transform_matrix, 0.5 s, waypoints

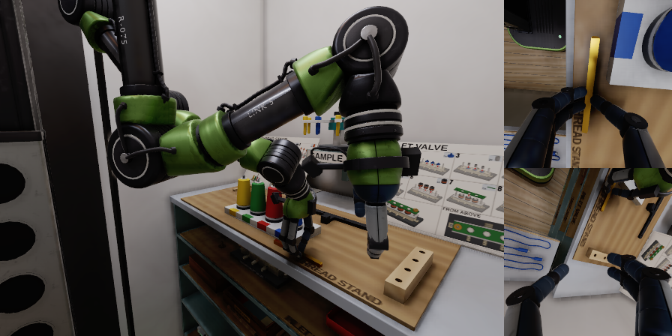R 298 -496 178, 45 14 -88, 75 48 46, 55, tips 0 -37 145, 12 36 146, -12 36 147. L 383 -297 27, -1 0 -100, 100 0 -1, 5, tips 0 12 145, 12 -10 147, -12 -10 146. Base. Camera -43 -630 327, 63 75 -18, 76 -64 -1
right matrix: -0.487 0.748 0.452 0.298 0.866 0.479 0.141 -0.496 -0.111 0.460 -0.881 0.178; gripper: 0.055; thumb: 0.000 -0.037 0.145; index: 0.012 0.036 0.146; middle: -0.012 0.036 0.147
left matrix: 0.002 1.000 -0.010 0.383 1.000 -0.002 0.003 -0.297 0.003 -0.010 -1.000 0.027; gripper: 0.005; thumb: 0.000 0.012 0.145; index: 0.012 -0.010 0.147; middle: -0.012 -0.010 0.146
base: 0.000 0.000 0.000

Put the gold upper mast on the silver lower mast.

right matrix: -0.487 0.748 0.451 0.298 0.867 0.479 0.141 -0.496 -0.111 0.460 -0.881 0.178; gripper: 0.056
left matrix: -0.383 0.844 0.376 0.417 0.906 0.422 -0.024 -0.248 -0.179 0.331 -0.926 0.159; gripper: 0.000; thumb: 0.000 -0.001 0.140; index: 0.012 0.000 0.143; middle: -0.012 -0.001 0.143
